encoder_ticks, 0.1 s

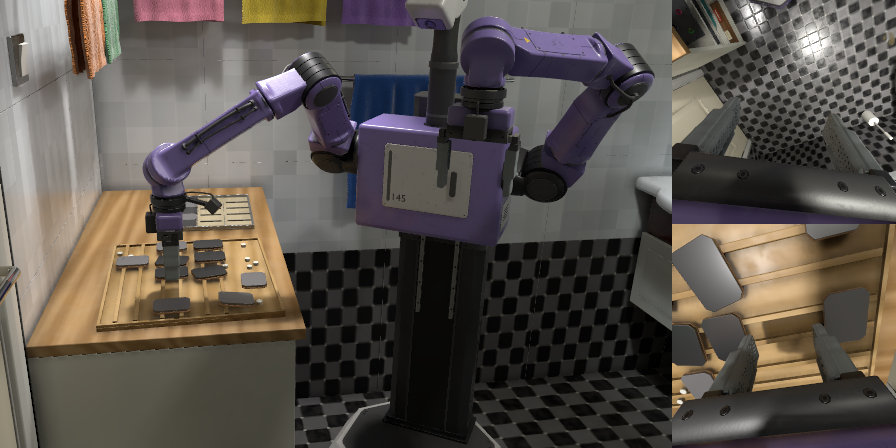R joints 135 -12 -40 96 60 -69 25, 500 -415 68, -1 -1 -100, 82 58 -1, 62. L joints 152 28 49 84 0 -117 77, 485 172 318, 0 0 -100, 0 100 0, 94. Torso joints 652. Base. Camera 1521 363 597, -87 -36 -33, -39 92 3
3579,1908,1597,3138,2730,1267,2334,62,3780,2361,2601,2999,2053,722,2920,94,652,0,0,2048

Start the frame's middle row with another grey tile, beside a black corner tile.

3531,1913,1641,3022,2719,1241,2439,62,3780,2361,2601,3000,2053,723,2920,94,652,0,0,2048
